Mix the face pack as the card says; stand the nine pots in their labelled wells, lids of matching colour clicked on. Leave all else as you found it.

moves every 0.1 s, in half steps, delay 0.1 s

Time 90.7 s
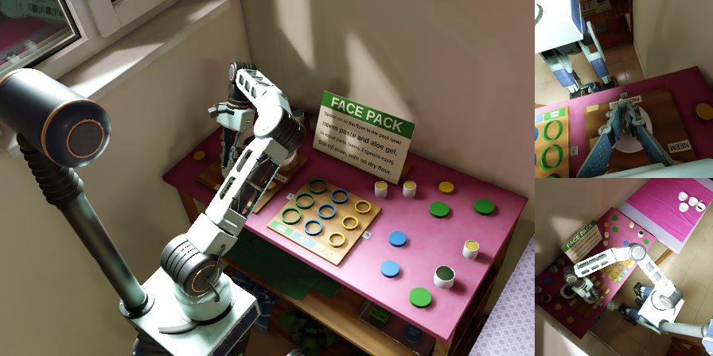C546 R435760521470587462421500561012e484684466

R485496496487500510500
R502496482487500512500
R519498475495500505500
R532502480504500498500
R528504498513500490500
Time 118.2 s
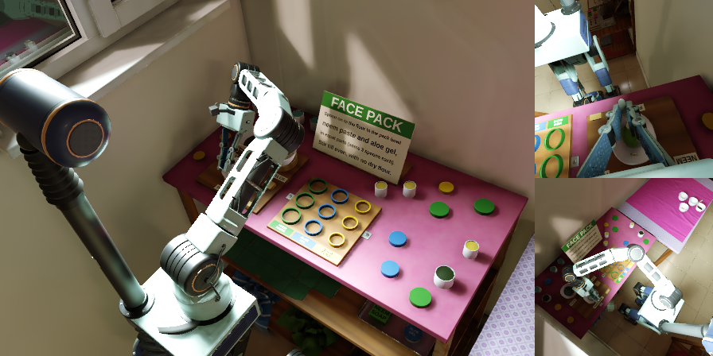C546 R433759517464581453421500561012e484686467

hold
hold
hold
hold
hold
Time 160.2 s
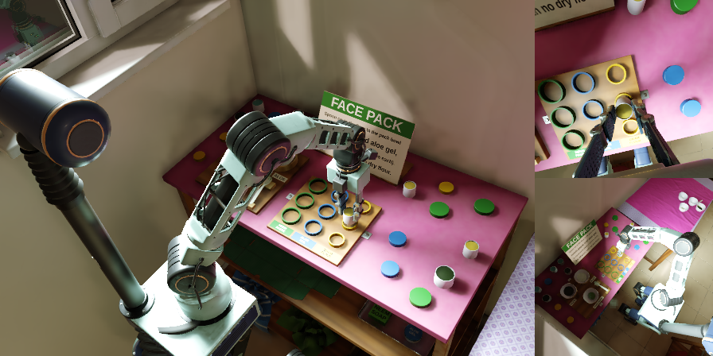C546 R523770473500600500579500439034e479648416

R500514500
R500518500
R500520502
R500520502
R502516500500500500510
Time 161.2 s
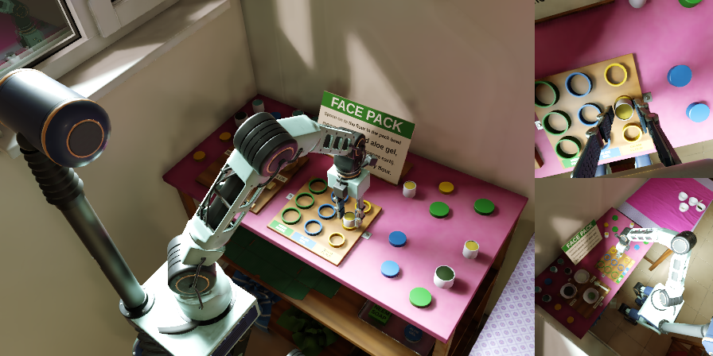C546 R523776473499600500579500439045e482651418

R502466498
R514444486
R532432470500500500523
R554448451
R570476436
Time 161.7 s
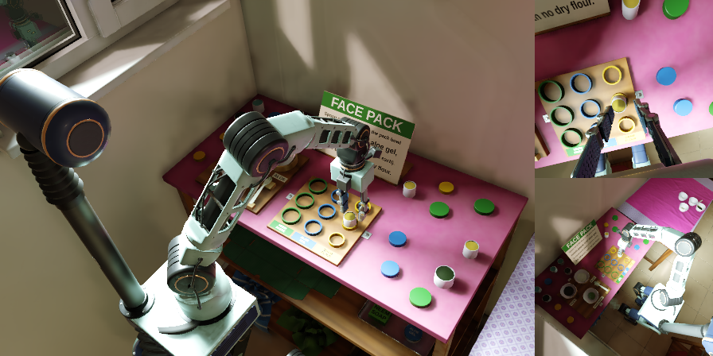C546 R527765470500600500579500439045e477647414

R580496429e528516466
R580500429e534520465
R579500427e532522470
R578500429e533524474
R577500427498502498500e533526474
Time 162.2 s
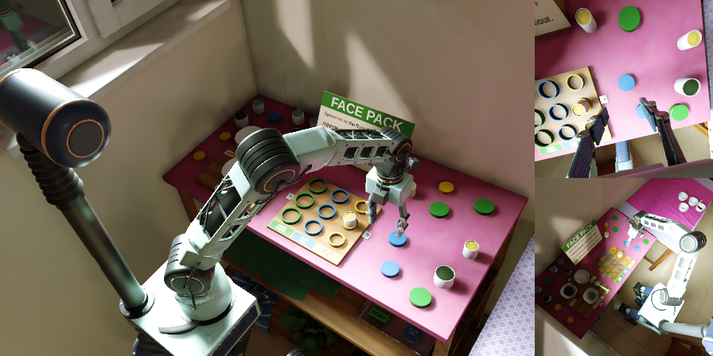C546 R548762451499600501579501439068e484651406

R579500427
R582500429
R580502429
R572516434
R561530444
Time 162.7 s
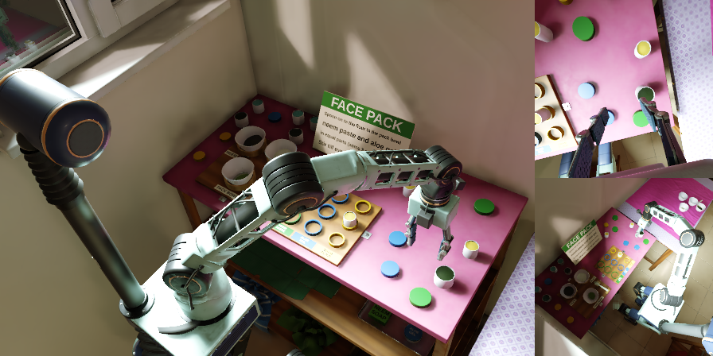C546 R570762432499600500579500438068e494660399

R538536467
R515534488
R504520499
hold
hold
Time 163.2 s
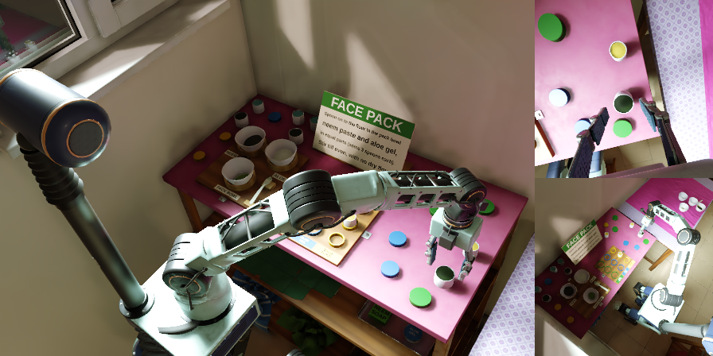C546 R579770424500600500579500438068e501668397

hold
R500510500
R500520500
R500530502
R500534502
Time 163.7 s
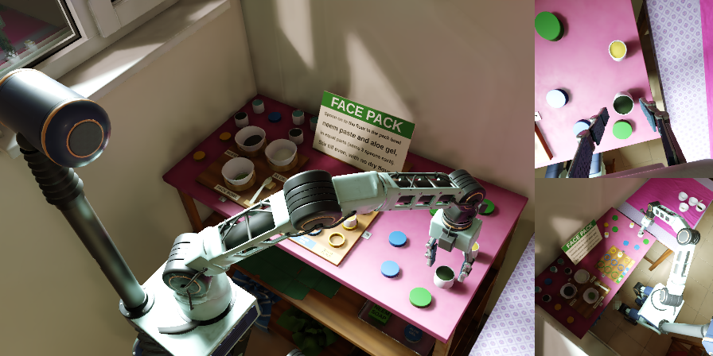C546 R579772424500600500579500438068e501668397

R498532500
R500524500
R500512500
hold
hold
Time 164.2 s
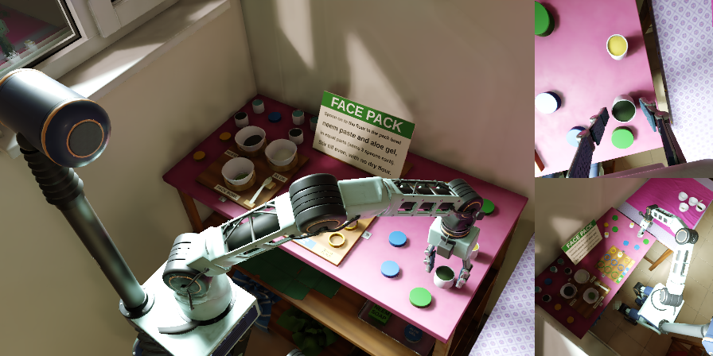C546 R579779424500600500579500438068e503671397

R500500500500500500476
hold
hold
hold
hold
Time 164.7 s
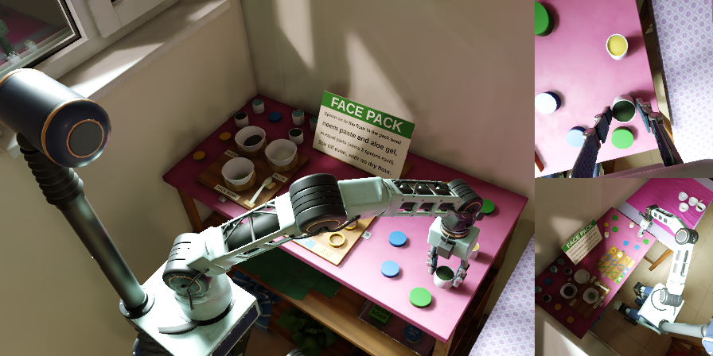C546 R579779424500600500579500438047e503671397

hold
R500498500500500500496
R498482502
R494464503e489486493
R479438513
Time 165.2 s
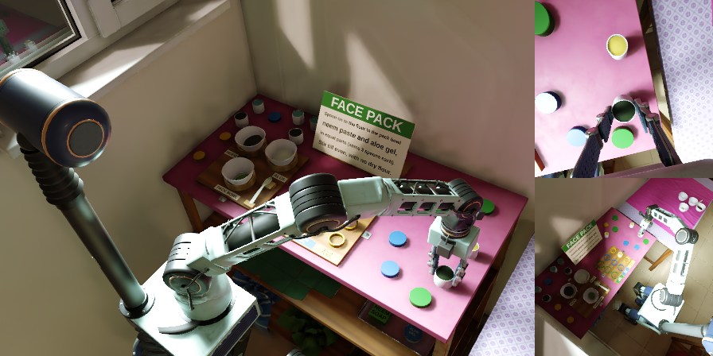C546 R578778424500600500579500438046e503670397

R461426523
R437442541
R418472551500500502500
R408490556
R405496559
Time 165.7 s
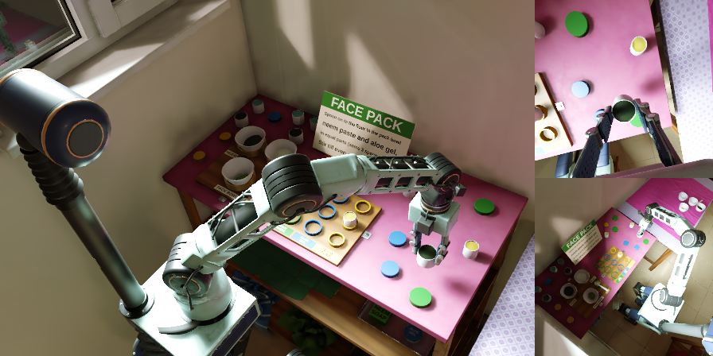C546 R565764432501600500579499438046e491657399

R405500559
R405502559e454466516
R407500559
R409500558
R407500559
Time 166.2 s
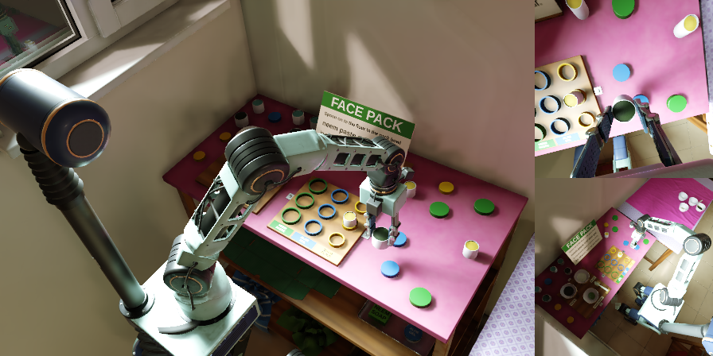C546 R539763448501600500579499438046e478646405

R405500559
R407500559
R407500561
R407500559
R407500559
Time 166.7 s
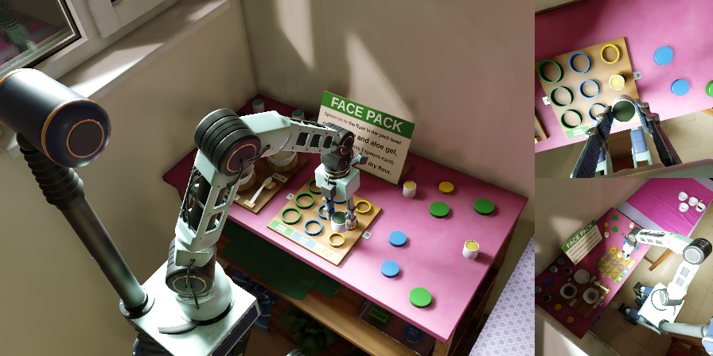C546 R513763464500600499579499438046e465641412

R407500559502500500500e472492516
R407502559
R412510556
R422520551
R450530533
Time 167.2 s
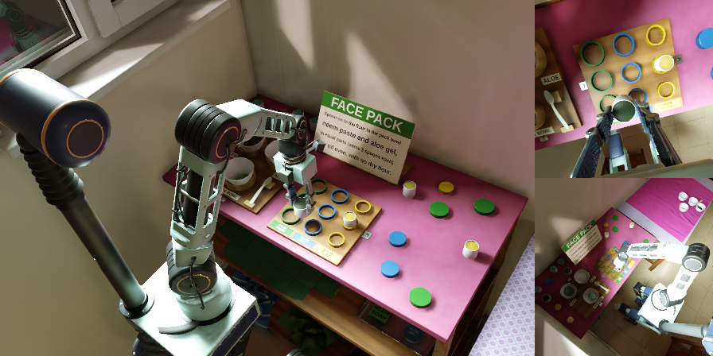C546 R488764479501600500579499438046e458638418

R479534513
R496524502
hold
hold
hold
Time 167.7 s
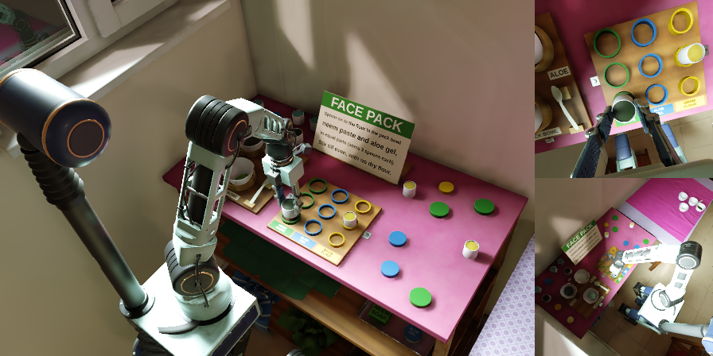C546 R481770484500600500579500438046e461640422

R500506500
R500514498
R500518498
R500518498
R498518500
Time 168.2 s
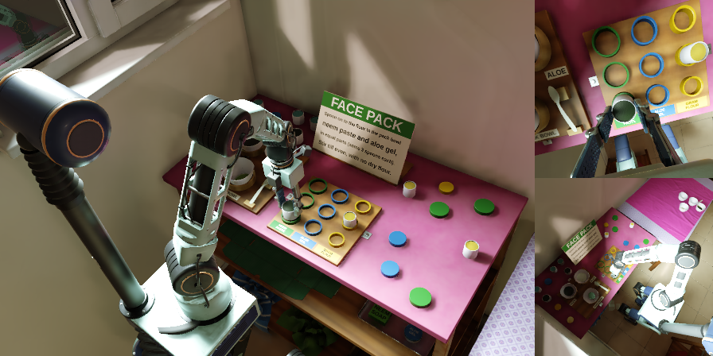C546 R481773484500600500579500438046e462641423

R498518502500500500511
hold
hold
hold
R500498498
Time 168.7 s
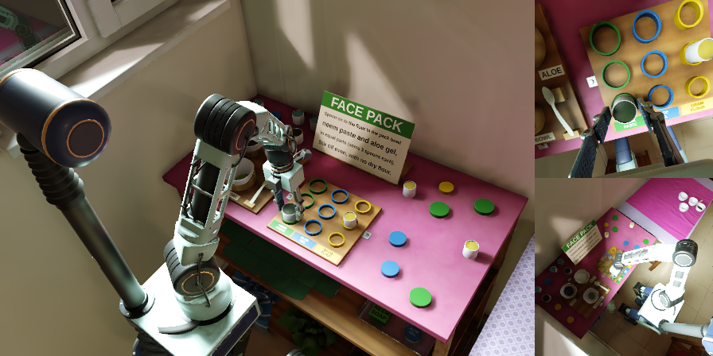C546 R481776484500600500579500438057e464642425

R500486498
R500470500
R500446500
R500430500
R500440500
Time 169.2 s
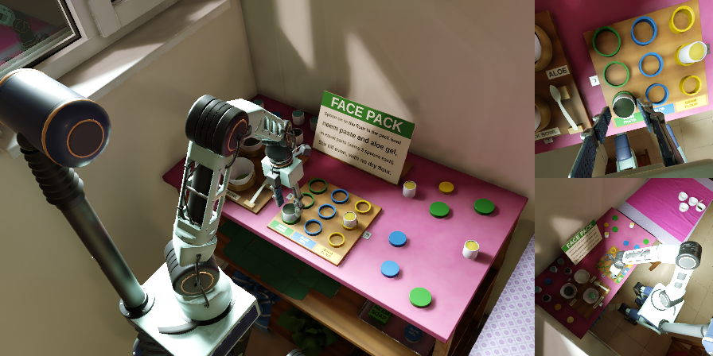C546 R481769484500600500579500438057e460640422

R500462500
R500482500
hold
hold
R500500500
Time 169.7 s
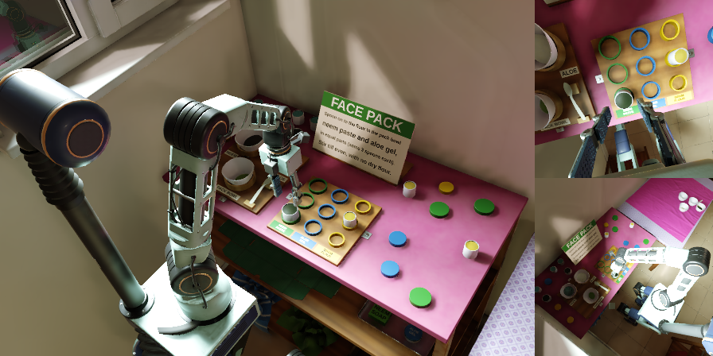C546 R481760483500600500579500438057e453637418

hold
B500504500
B500510500
B501518500
B502525500
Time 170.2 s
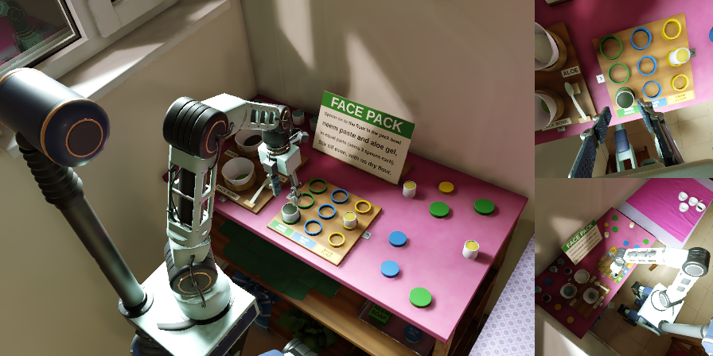C546 R479760484500600500579500438057e452637419

B502529500
B502532500
B502532500
B502531500
B501528500
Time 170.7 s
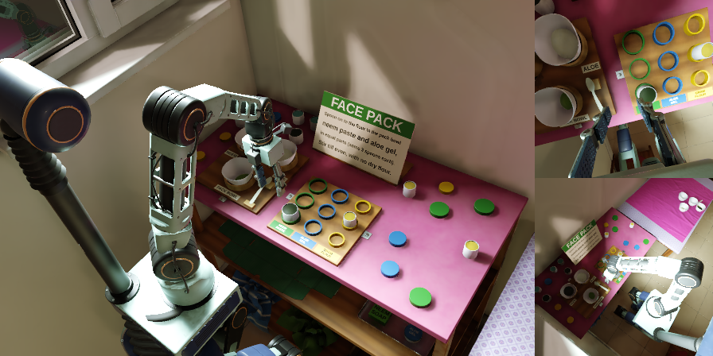C546 R468760495500600500579500438057e440637430

B501523500
B501516500
B501509500
hold
hold
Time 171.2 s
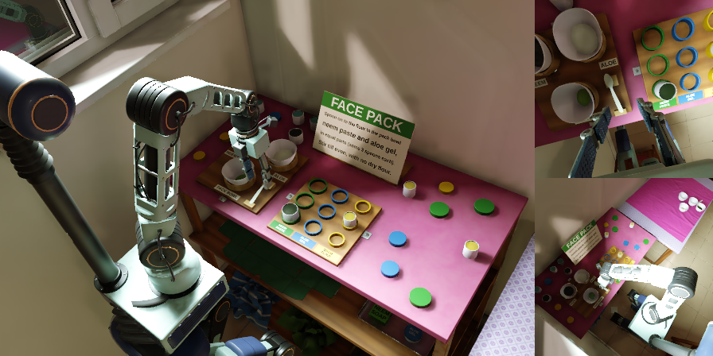C546 R459760503500600500579500438057e432637437

hold
hold
hold
R500486500
R502470504500500500511
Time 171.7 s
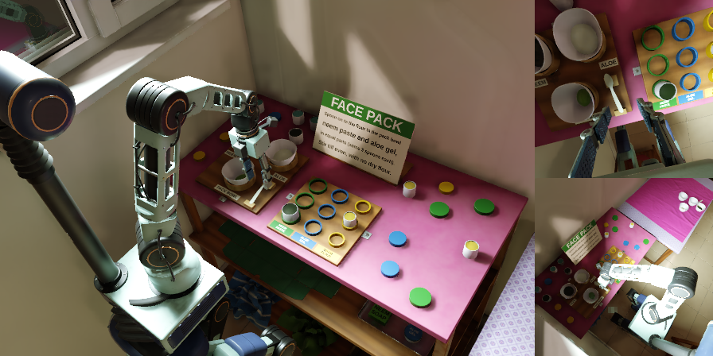C546 R460760502500600500579500438057e432637437

R512462529500502500500
R524466557500504500500
R532480578500506500500
R538492590500506500500
R541500596500506500500
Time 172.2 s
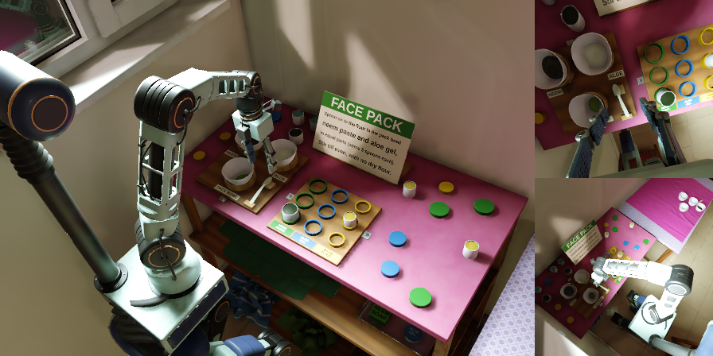C546 R464752513500600500577500436068e437639441

R541500598500508500500
R538500594502508500500
R538500594502506500500
R541500596502506498500
R539500596502508498500e532564573
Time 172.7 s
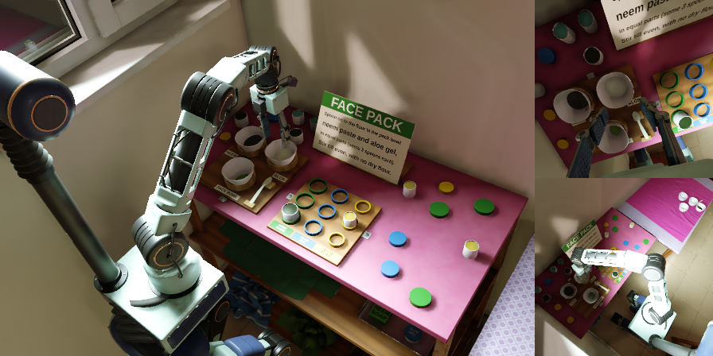C546 R475752539499600499573500431068e452653460

R539498596502508498500
R541502596504506499500
R536516594504506499500
R533534580502506498500
R521562552
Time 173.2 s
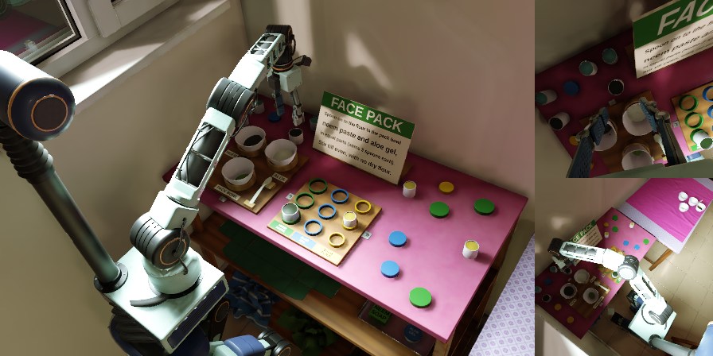C546 R485753565499600499568500427068e458674482

R509580525
R507566507
R502542502
R500518500
hold
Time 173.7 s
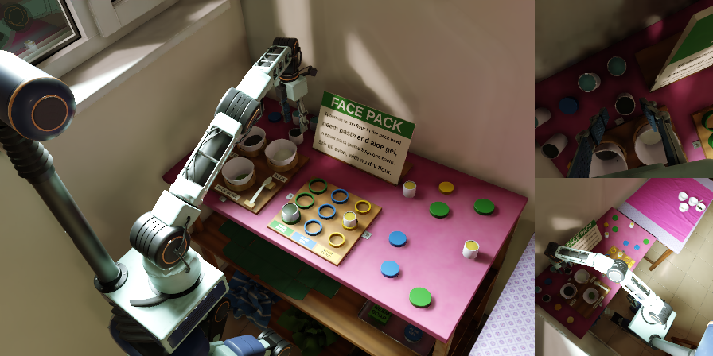C546 R488769572500600499567499426068e459687490

R500500500
hold
R500500500
R499506496
R497516492
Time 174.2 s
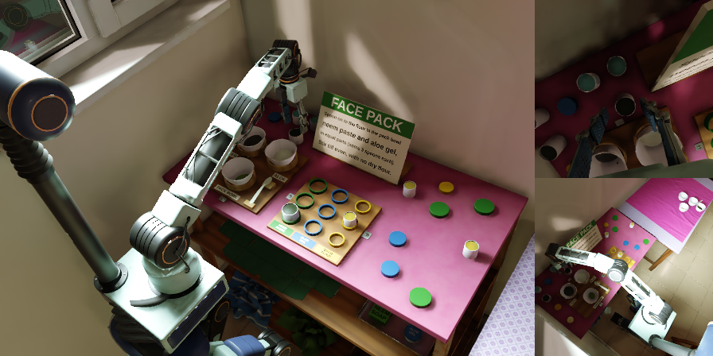C546 R488770572500600500567500426068e459686490

R497524494
R498532496
R500534498
R502530498
R502516500
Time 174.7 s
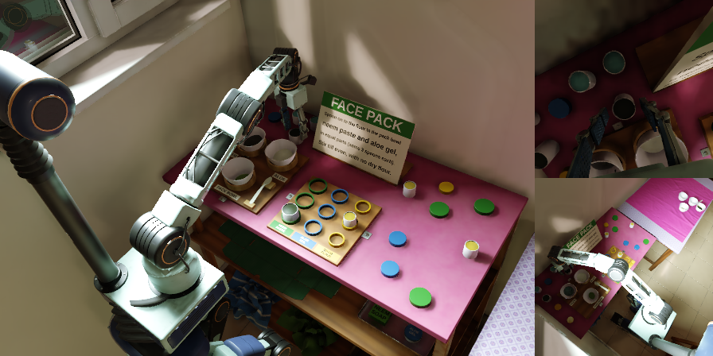C546 R487777571500600500567500426068e460687489

R500506500
hold
R500500500500500500475
hold
hold
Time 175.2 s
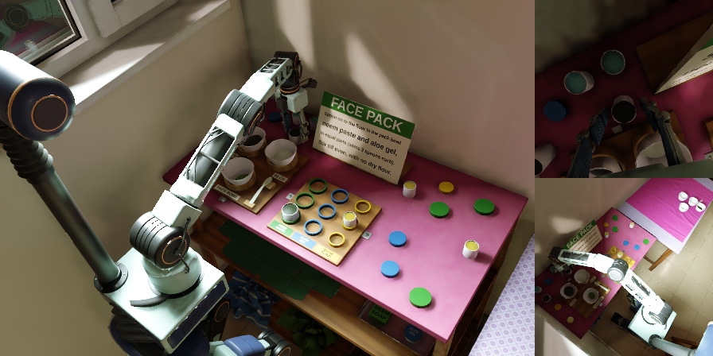C546 R487779571500600500567500426067e460688489

hold
hold
hold
R500492500500500500495
R500476500
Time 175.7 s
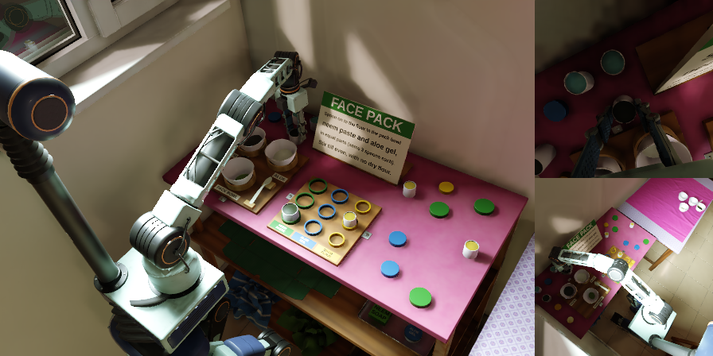C546 R487779571500600500567500426047e460688489

R501452494e502480486
R502424484
R509414462
R515422442
R520444421
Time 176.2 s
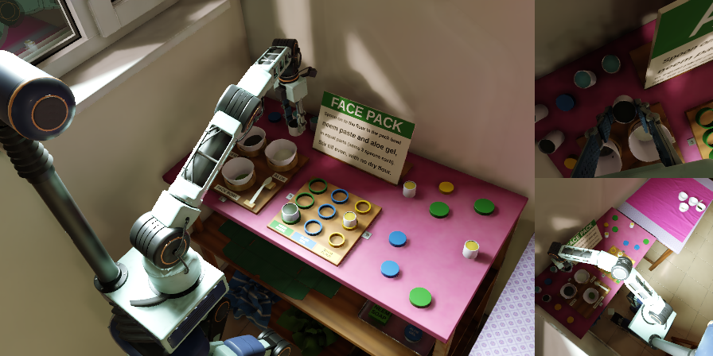C546 R488765567501600500567500426046e460679484

R524466406
R525484400
R527496398
R525500398e504458425
R525500398
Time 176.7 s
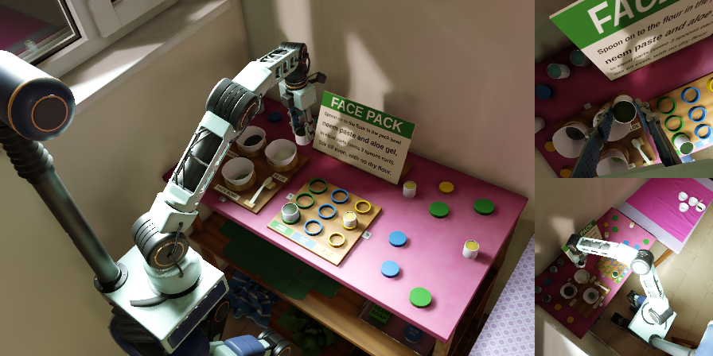C546 R495756542500600501567500426046e461661463

R525502398
R525506398
R523528412
R516558439
R510570466
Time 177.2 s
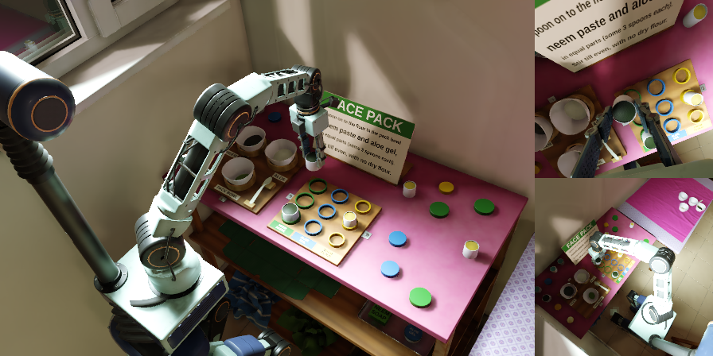C546 R502758515500600501567501426046e460652446

R504556487498500500500
R500530498
R498512500
hold
hold
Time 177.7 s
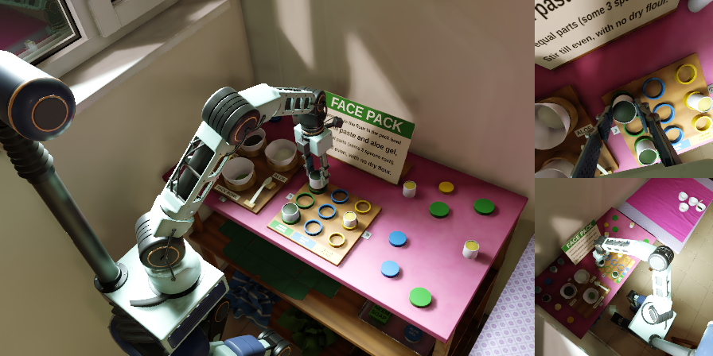C546 R503771511500600500567500426046e463655446

hold
R500506502
R499512504
R499518504
R498520500
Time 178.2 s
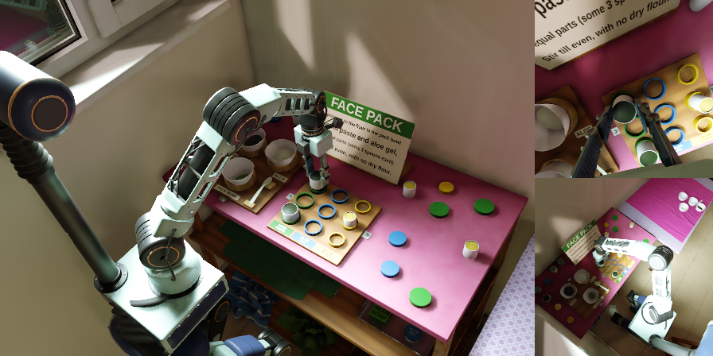C546 R503772511500600500567500426046e464655447

R500520500
R500516500500500500510
R500510500
hold
hold
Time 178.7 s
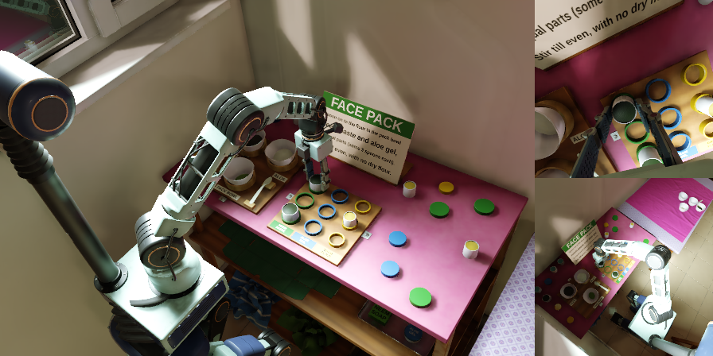C546 R503776511500600500567500426056e465657448

R500496500
R500484500
R499466504e493490489
R490444519502498500500
R483434539504494498505
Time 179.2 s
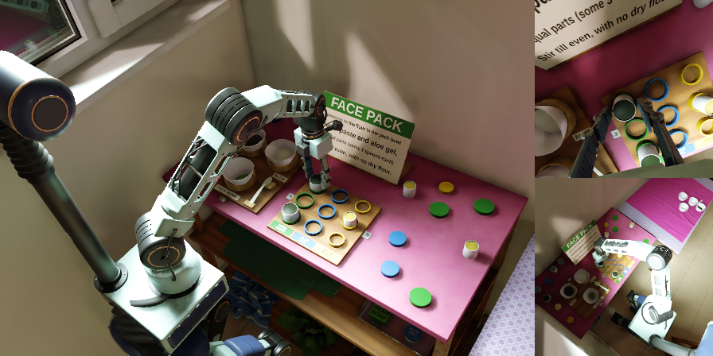C546 R502773512500600500567500426057e464656447

R470450566505490495500
R461478586507488495500
R456496596509488495500
R458500596509488495500
R456500598509486495500
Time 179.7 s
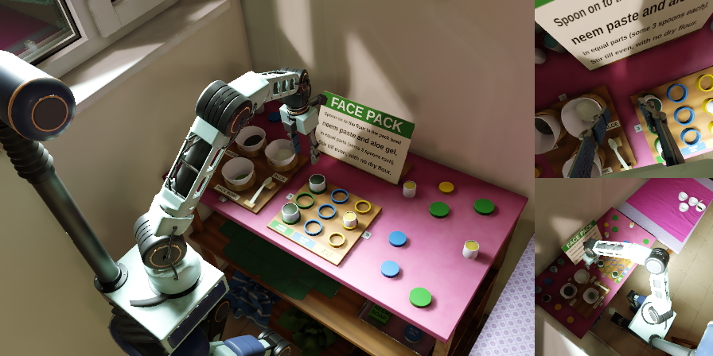C546 R494763530504600506573501432062e459654453

R456500596509486495500e497520543
R456500596511486493500e496520543
R458500596511488493500
R456500598511488494500
R456500596511486494500
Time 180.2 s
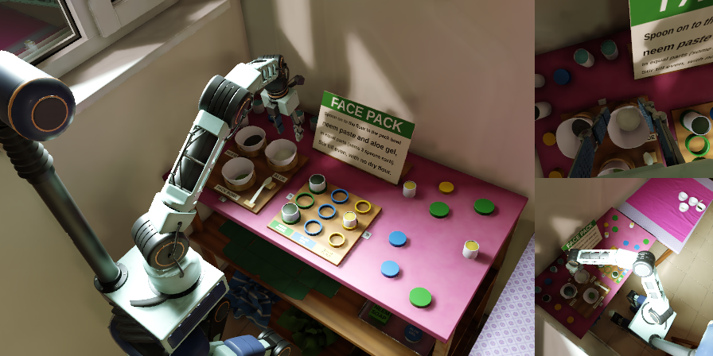C546 R482763556508599515581502441062e457660466

R458498596511486493500
R456498596511486493500
R456500596509486495500
R458500596509486495500
R456500598511486494500
